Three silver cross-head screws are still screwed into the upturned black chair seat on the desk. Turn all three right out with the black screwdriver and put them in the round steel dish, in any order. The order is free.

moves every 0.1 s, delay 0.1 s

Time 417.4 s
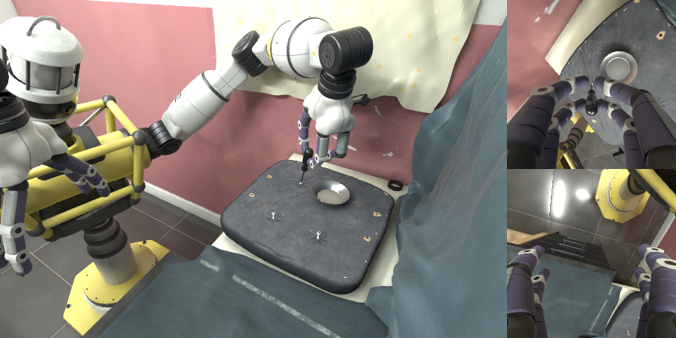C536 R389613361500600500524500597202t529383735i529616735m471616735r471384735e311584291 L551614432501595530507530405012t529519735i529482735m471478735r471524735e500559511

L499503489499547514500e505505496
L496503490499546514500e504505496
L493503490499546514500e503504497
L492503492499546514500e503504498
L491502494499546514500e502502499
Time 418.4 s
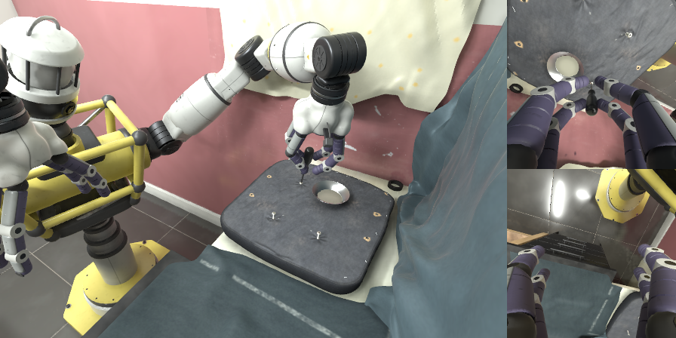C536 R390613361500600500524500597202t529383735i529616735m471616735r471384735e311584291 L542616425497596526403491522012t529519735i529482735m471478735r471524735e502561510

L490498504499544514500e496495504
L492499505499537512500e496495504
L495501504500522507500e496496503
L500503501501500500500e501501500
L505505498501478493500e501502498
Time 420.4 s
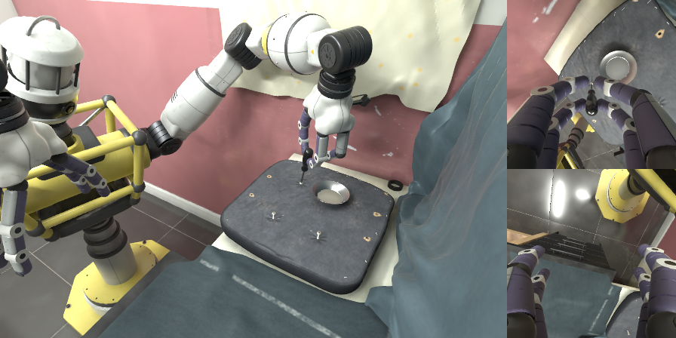C536 R389613361500600500524500597202t529383735i529616735m471616735r471384735e311584291 L550613434501595530532528410012t529519735i529482735m471478735r471524735e494552511

L494500510502455486500e500500507
L492501508501455487500e500500506
L491501507501456487500e499500506
L491502505502456487500e500500504
L491502503502457487500e500500502
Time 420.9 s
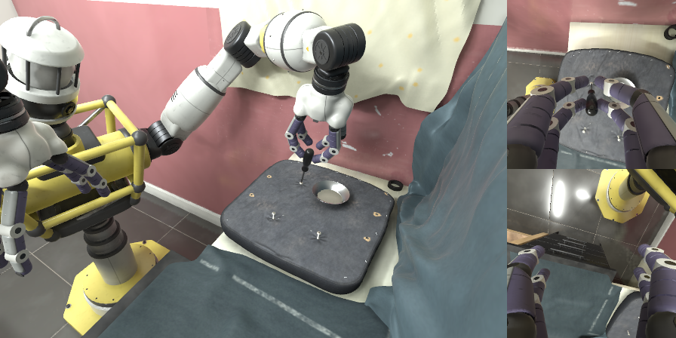C536 R389613361500600500524500597202t529383735i529616735m471616735r471384735e312584291 L546612438499595532596510474012t529519735i529482735m471478735r471524735e493551515

L490503501502457488500e500500501
L489503500502455487500e500500501
L490503498502456487500e500499500
L491504497501457488500e500500499
L492505495501456488500e500500498
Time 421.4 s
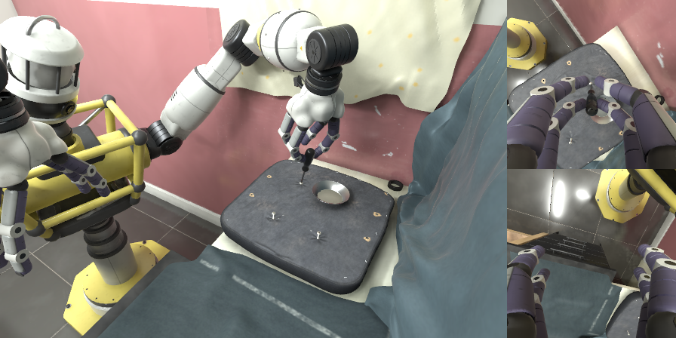C536 R389613361500600500524500597202t529383735i529616735m471616735r471384735e311583291 L540612438497595532588487545012t529519735i529482735m471478735r471524735e492550516

L493505493501456488500e501501497
L494505492501455487500e501501496
L496506491501455487500e502502495
L498506491501461489500e509508497
L499505493501469492500e517516500
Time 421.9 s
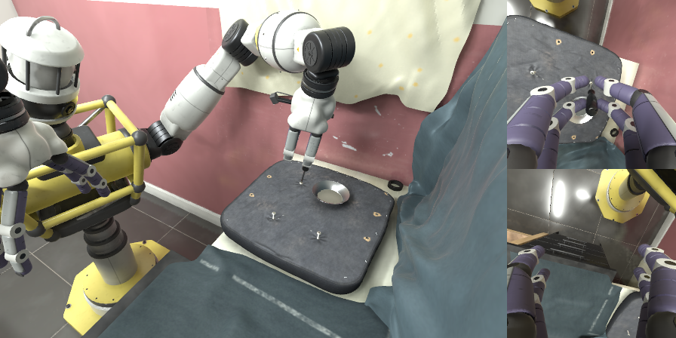C536 R389613361500600500524500597202t529383735i529616735m471616735r471384735e312584291 L537613433495595530523472593012t529519735i529482735m471478735r471524735e491550514

L500504497500482496500e514514502
L501503500500494499500e507507502
hold
hold
L504500504498510506500
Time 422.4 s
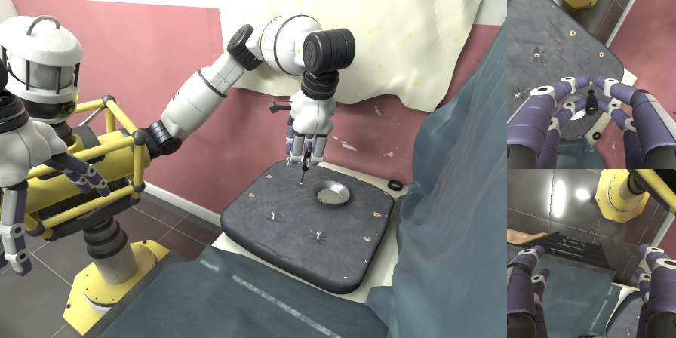C536 R389613361500600500524500597202t529383735i529616735m471616735r471384735e311583291 L536614432495595530501471596012t529519735i529482735m471478735r471524735e496554514

L507497509497522511500e507508507
L508497511497531512500e501502506
L504497509497537512500e496496504
L505498509498542511500e494494502
L507498508498543511500e495495501
